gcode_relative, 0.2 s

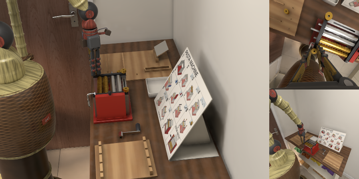R 327 239 158, 0 -1 -100, 79 -61 1, 22. Base. Camera 1177 -1131 1026, -37 77 -52, 91 40 -5

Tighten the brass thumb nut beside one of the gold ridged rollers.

G91 G1 X0.1 Y0.1 Z0.4 A0.0 B0.1 C-0.1 S32.3
